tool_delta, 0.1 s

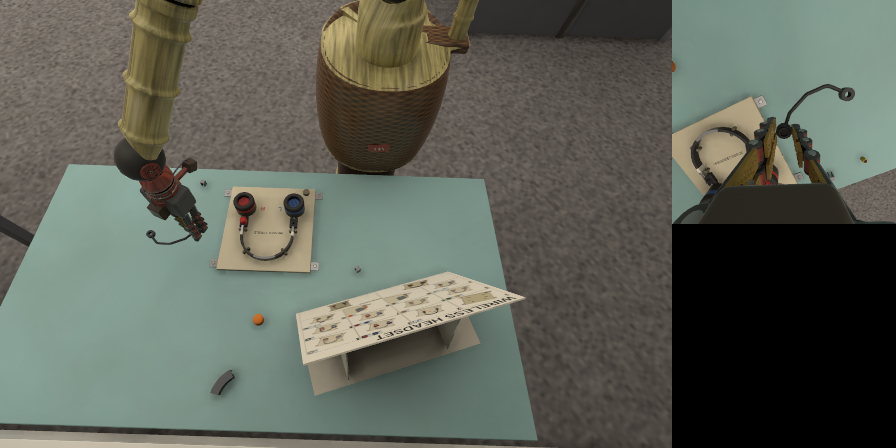R -344 783 396, 0 100 0, -91 0 41, 24. Base. Camera 887, 2 88 47, 100 -2 0

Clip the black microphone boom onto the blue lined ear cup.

R468477500500500480476 B500500500
